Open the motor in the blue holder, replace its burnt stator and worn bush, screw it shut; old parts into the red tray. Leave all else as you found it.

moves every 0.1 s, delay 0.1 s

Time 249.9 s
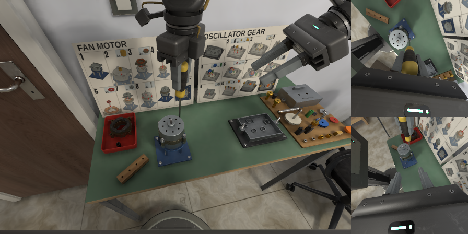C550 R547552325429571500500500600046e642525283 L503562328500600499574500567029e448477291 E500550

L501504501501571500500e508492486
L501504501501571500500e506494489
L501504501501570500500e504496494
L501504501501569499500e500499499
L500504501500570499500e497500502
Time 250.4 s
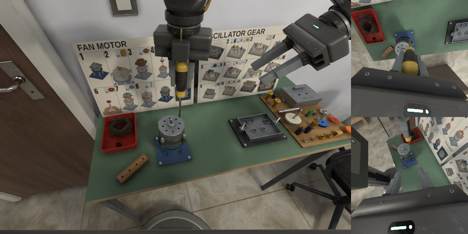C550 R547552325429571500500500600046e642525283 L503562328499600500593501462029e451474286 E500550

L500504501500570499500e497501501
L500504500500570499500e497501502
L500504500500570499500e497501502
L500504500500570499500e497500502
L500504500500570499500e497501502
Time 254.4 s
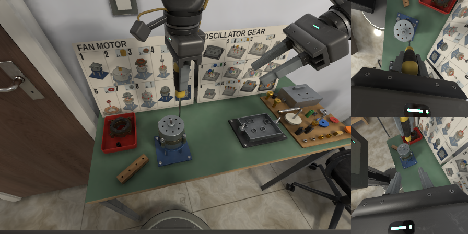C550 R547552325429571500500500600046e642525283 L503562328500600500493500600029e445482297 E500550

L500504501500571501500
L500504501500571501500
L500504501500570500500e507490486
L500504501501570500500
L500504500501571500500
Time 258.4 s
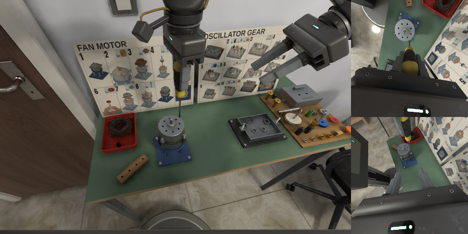C550 R547552325429571500500500600046e642525283 L503562328500600500443500582029e445485301 E500550

hold
L500504500
hold
hold
L499504500499525500500
L499504500499550500500
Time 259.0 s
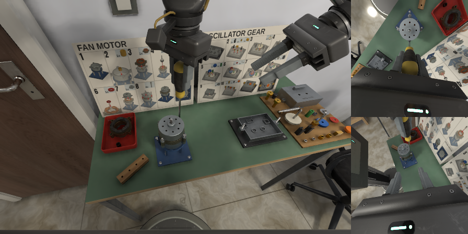C550 R547552325429571500500500600046e642525283 L503562328500600500430500572029e445485301 E500550

L500504500499568500500e502491490
L500504500500570500500e505489487
L500504500500571501500e506489486
L500504501500571501500e506490487
L500504501500571501500e507490487
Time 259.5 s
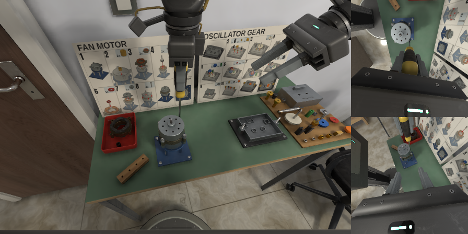C550 R547552325429571500500500600046e642524283 L503562328500600500527500596029e446480296 E500550

L500504501500570500500e506490487
L500504501501570500500e506490486
L500504501501571500500e507491486
L501504501501571500500e508492486
L501504501501571500500e508492486
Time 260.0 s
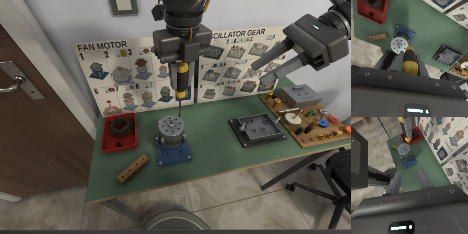C550 R547552325430571500500500600046e642525283 L503562328500600499599500517029e449476289 E500550

L501504501501570500500e504496492
L500504500501570499500e500499498
L500504501500571499500e498500500
L500504501500571499500e498500501
L501504501500571499500e498501503
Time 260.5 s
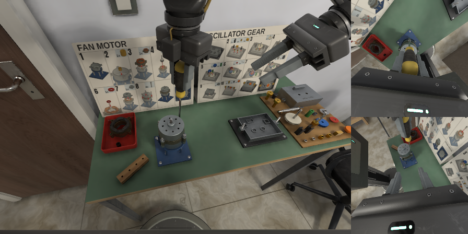C550 R547552325429571500500500600046e642524283 L503562328500600500558500419029e451474286 E500550

L501504500500571499500e498501502
L500504500500570499500e498501502
L500503500500571499500e497501502
L500501500500570499500e496501504
L500499500499562499500
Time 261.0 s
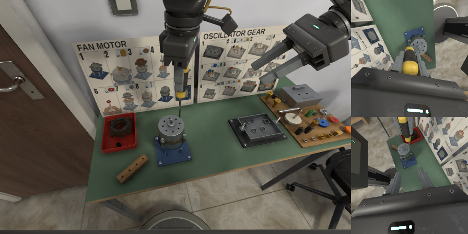C550 R547552325429571500500500600046e642524283 L503562327500600500452500412029e450474286 E500550

L500497501499521499500
L500496500500473499500
L500496499501441500500
L499499499500432500500
L500500500500431500500
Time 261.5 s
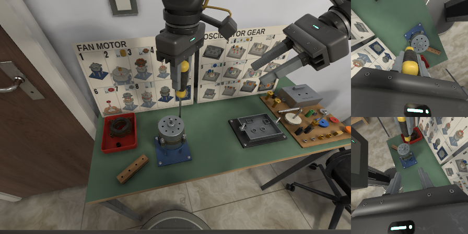C550 R547552325429571500500500600046e642525283 L503561327500600500461500408029e448476289 E500550

L500500501500431500500
L500500500500432500500
L500499500500432500500
L500500499500431500500
L500500500500431500500e500509510
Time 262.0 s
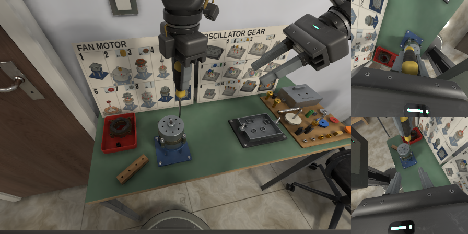C550 R547552325429571500500500600046e642525283 L503561327501600500566500425029e445481297 E500550

L500500500500431500500
L500500500500431500500
L500500500500431500500e501505505
L500500500499431501500e502502502
L500499500500431501500e503498498
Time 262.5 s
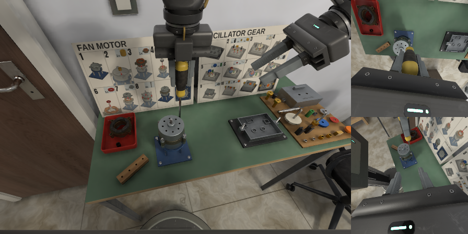C550 R547552325429571500500500600046e642524283 L503561327500600501596500527029e445484300 E500550

L500499499500431500500e501500501
L500500500500431500500e499500500
L499500500500431500500e499499498
L499500500500431500500e500500500
L499500500500431500500e499500500
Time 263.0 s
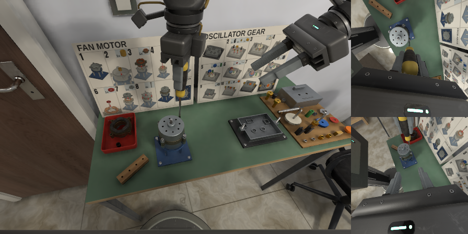C550 R547552325429571500500500600046e642525283 L503561327499600500517500599029e445484300 E500550

L500504500500431500500e498504505
L500507500500435500500e498504504
L500506500500456500500e498503503
L500505500500479500500e498502501
hold
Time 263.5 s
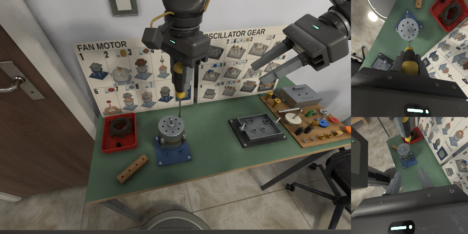C550 R547552325429571500500500600046e642525283 L503562328500600500431500572029e445485301 E500550

hold
hold
L500504500499526500500
L499504500500551500500
L500504500500568500500e502490489
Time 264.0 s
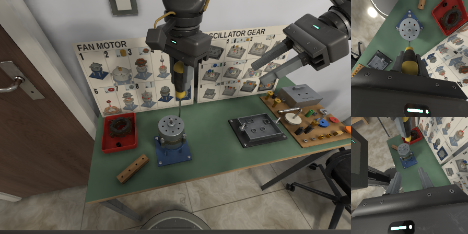C550 R547552325429571500500500600046e642525283 L503562328500600500442500582029e445484300 E500550

L500504500500570500500e503489487
L500504501500570500500e506489486
L500504501500570500500
L500504501500571500500
L500504501501571500500
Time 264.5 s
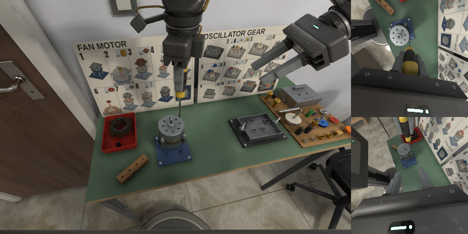C550 R547552325429571500500500600046e642525283 L503562328500600499548500588029e447479293 E500550

L500504501501571500500e508490485
L501504501501571500500
L501504501501571500500
L501504501501571500500e505496492
L501504501501571500500e502498496
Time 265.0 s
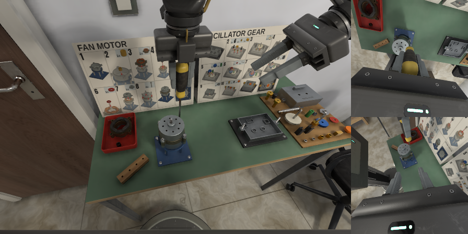C550 R547552325429571500500500600046e642525283 L503562328500600499600500495029e450475287 E500550

L500504501501570499500e500499499
L500504501500570499500e497500501
L500504500500571499500e497501502
L500504500500571499500e498501501
L500504500500570499500e497500502
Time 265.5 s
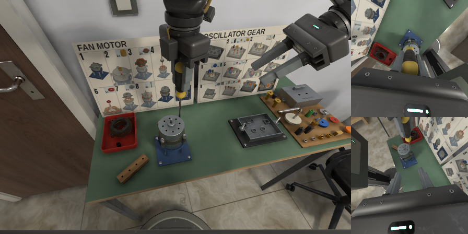C550 R547552325429571500500500600046e642525283 L503562327499600500539500408029e451474286 E500550

L500504500500571499500e497501503
L500503500500571499500e498501503
L500501501499571499500e498501502
L500498501499562499500e497501503
L501497500499520499500
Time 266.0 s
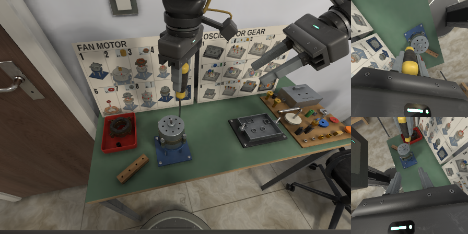C550 R547552325429571500500500600046e642524283 L503562327500600500434500425029e450474286 E500550

L501496499500473499500
L500497499500441500500
L499499500500433500500
L500500501500431500500
L500500501500430500500
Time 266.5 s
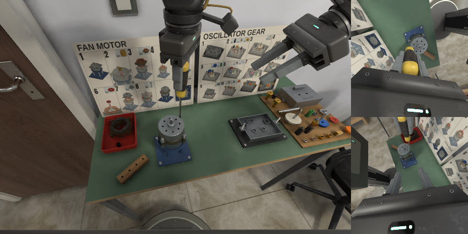C550 R547552325429571500500500600046e642524283 L503561327501600500482500402029e447478292 E500550

L500499500500431501500
L500500499500431501500
L500500499500431500500e498509511
L500500500501431500500
L499500500500432500500e499507508
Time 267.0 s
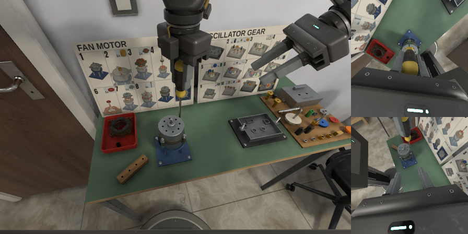C550 R547552325429571500500500600046e642525283 L503561327500600500581500442029e445482298 E500550

L500500500500431500500
L500500500500431500500e501504504
L500500500500431501500e502500500
L499499500500431501500e502499499
L500499499500431500500e500499500
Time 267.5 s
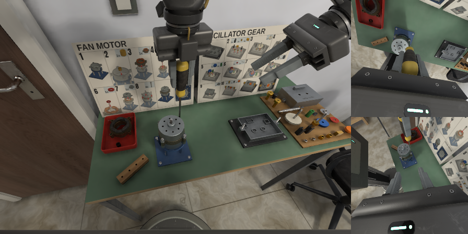C550 R547552325429571500500500600046e642524283 L503561327499600500588500548029e445484300 E500550

L500500500500431500500e499501501
L499500500500431500500e500500499
L499500500500430500500e499501500
L500500500500430500500e499501501
L500503499500431500500e498502502
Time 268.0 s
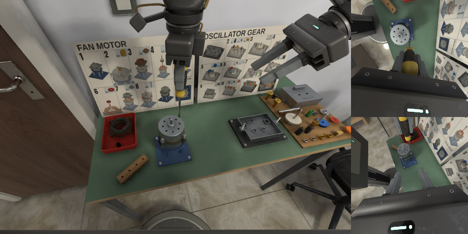C550 R547552325429571500500500600046e642524283 L503561327499600500495500600029e445484300 E500550

L500507499500435500500e498504505
L500507500500456500500e498505505
hold
hold
hold
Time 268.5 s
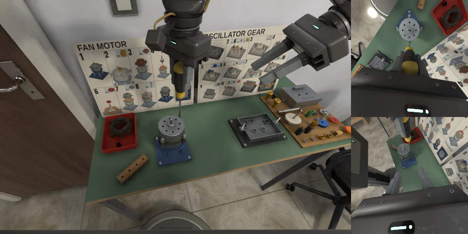C550 R547552325429571500500500600046e642525283 L503562328500600500430500571029e445485301 E500550

L500504500499525500500
L499504500500550500500
L499504500500567500500e502490489
L500504500500569500500e503489487
L500504501500570500500e505489486
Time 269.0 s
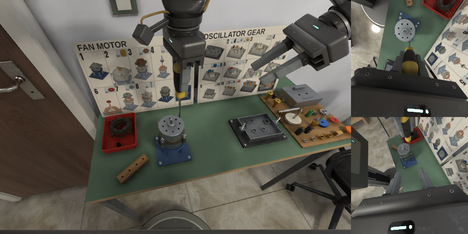C550 R547552325429571500500500600046e642525283 L503562328500600500483500598029e445482298 E500550

L500504501500571501500
L500504501500571501500
L500504501500571500500
L500504501501570500500e507490486
L500504501501571500500e507490485
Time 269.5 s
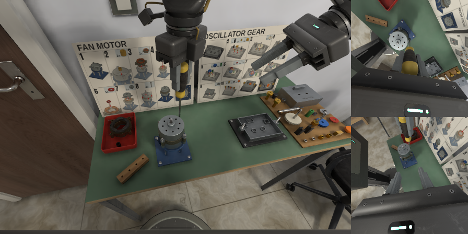C550 R547552325429571500500500600046e642524283 L503562328500600499581500558029e448477292 E500550

L501504501501571500500e508490485
L501504501501570500500e506494490
L501504501501571500500e503497494
L500504501501571499500e499500499
L500504501500571499500e498500500
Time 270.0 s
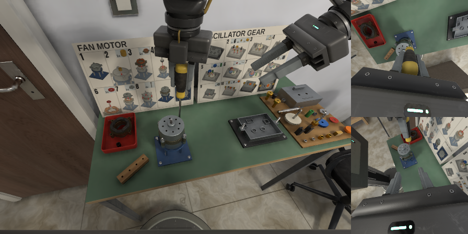C550 R547552325429571500500500600046e642525283 L503562327499600500588501452029e451475287 E500550

L500504501500571499500e498499500
L500504501500571499500e498500501
L500504500500571499500e497501503
L500504500500571499500e497501502
L500503500500571499500e498501503
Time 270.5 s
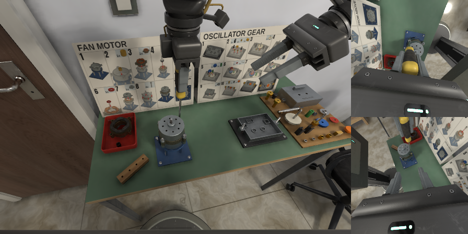C550 R547552325429571500500500600046e642525283 L503563327499600500495500400029e450474286 E500550

L500501500499571499500e497502503
L500499501499562499500e496502504
L500497501499520499500e493505509
L500496500500473499500
L500497499500441499500
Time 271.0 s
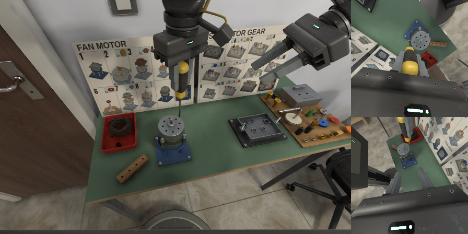C550 R547552325429571500500500600046e642524283 L503562327500600499427500431029e448475288 E500550

L500499500500432500500
L500499500500431500500
L501500500500431501500
L500500500500432500500
L500500500500431500500
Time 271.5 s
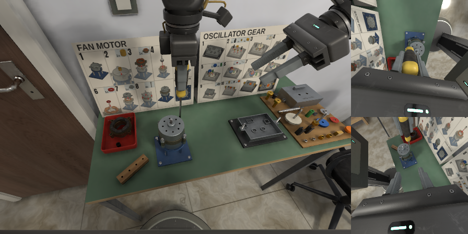C550 R547552325429571500500500600046e642524283 L503561327500600500527500404029e446480295 E500550

L499500500500431500500e498507509
L500500500500431501500
L500500500500431501500
L501500499500431500500e500506507
L500500500500431500500e499503503
